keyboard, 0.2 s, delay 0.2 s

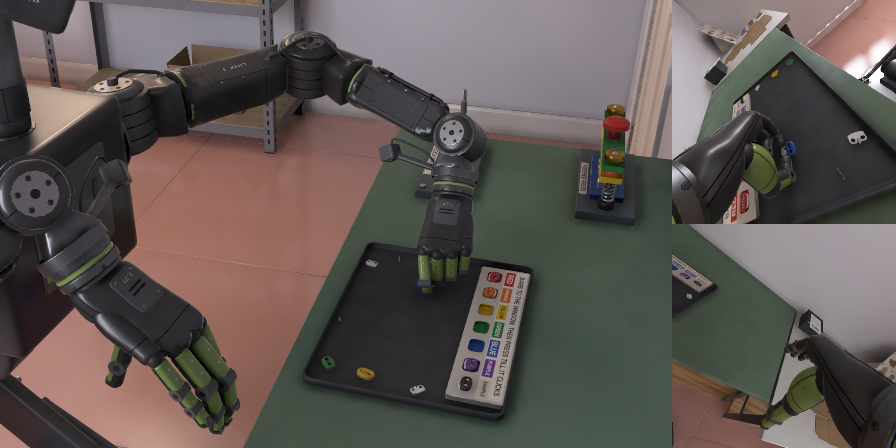R -152 577 657, 0 100 0, 94 0 -33, 96, tips 15 -12 123, 21 106 124, 4 106 125, -13 107 122, -28 104 102. L 143 786 1124, 0 100 -3, 25 2 97, 6, tips 18 -32 106, 18 -61 108, 6 -45 63, -10 -43 56, -22 -42 51. Base. Camera 789, 0 52 86, 100 0 0

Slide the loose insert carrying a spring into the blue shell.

L> a1 x6
